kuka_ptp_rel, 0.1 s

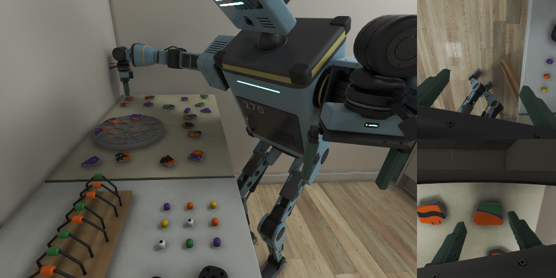R joints -3 86 43 47 83 -94 -22, 287 -825 49, -1 0 -100, -40 -91 0, 66. L joints 122 73 -60 121 -73 115 -90, 392 363 201, 0 0 -100, 61 -79 0, 110. Torso joints 324. Base. Camera 773 445 439, -58 -66 -48, -76 65 1

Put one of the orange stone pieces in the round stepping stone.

R: PTP_REL {A1 -0.25, A2 -0.38, A3 -0.98, A4 0.27, A5 0.63, A6 1.07, A7 0.41}
L: PTP_REL {A1 -0.02, A2 0.04, A3 0.00, A4 -0.02, A5 -0.02, A6 -0.02, A7 -0.06}
